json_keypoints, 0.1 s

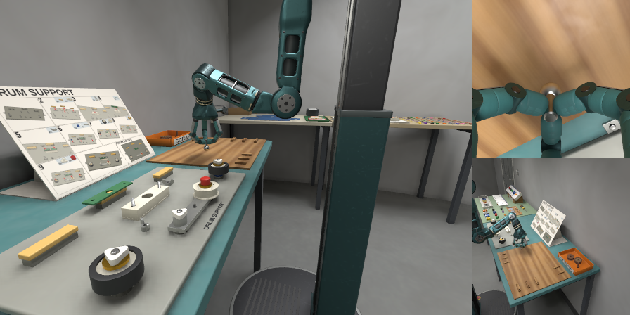R 367 -8 52, 0 0 -100, -53 85 0, 6, tips 0 -12 136, 10 6 136, -10 6 136. Base. Camera -16 720 234, 33 -90 -28, -94 -34 -1
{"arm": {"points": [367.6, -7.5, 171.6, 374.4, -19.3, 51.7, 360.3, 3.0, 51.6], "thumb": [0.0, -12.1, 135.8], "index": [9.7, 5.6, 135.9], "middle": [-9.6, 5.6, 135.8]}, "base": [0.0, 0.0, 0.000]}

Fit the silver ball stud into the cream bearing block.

{"arm": {"points": [376.2, 46.7, 176.6, 382.4, 39.5, 56.5, 369.3, 54.7, 56.6], "thumb": [0.0, -8.4, 133.7], "index": [3.3, 2.0, 131.1], "middle": [-3.9, 1.7, 131.9]}}
